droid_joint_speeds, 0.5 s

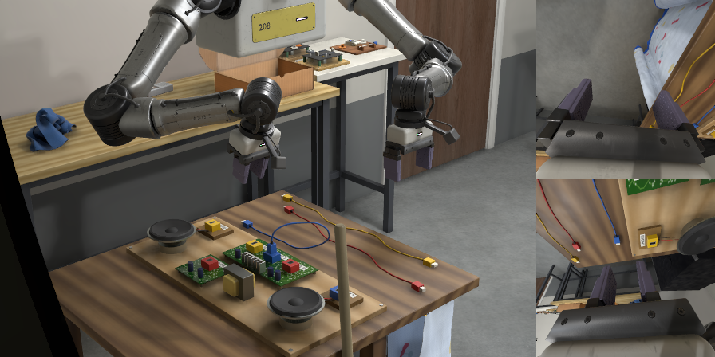R joints 24 56 -29 115 74 -115 43, 374 -359 151, -30 2 -95, -3 -100 -2, 34. L joints 55 8 -69 82 54 -98 65, 517 -22 106, 0 0 -100, 0 -100 0, 94. Torso joints 469. Base. Camera 1651 -1388 807, -71 60 -38, 65 76 -2

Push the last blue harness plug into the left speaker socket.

[0.31, -0.03, -0.74, -0.34, 0.43, -0.01, 0.14, 0.64, 0.00, 0.00, 0.00, 0.00, 0.00, 0.00, 0.00, 0.00, 0.001, 0.000, 0.000, 0.000]
